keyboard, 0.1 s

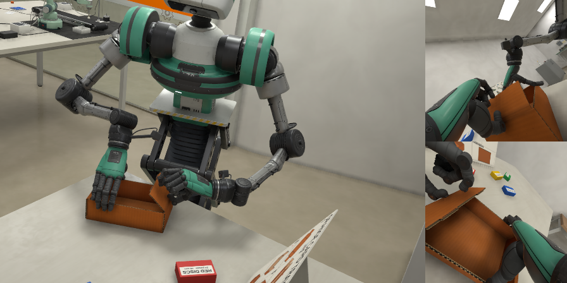R -177 728 1161, 0 100 2, -7 2 -100, 96, tips 13 -37 105, 21 129 107, 4 128 109, -13 128 107, -30 121 88. L -47 681 1131, -82 56 -13, 55 83 9, 17, tips 17 -25 104, 17 -72 107, 6 -43 74, -10 -40 66, -21 -39 59. Base. Camera 772, 6 41 91, 99 -14 0

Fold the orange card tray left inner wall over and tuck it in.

L> a2 f4 i1 l4 z6 thumb 0 1 0
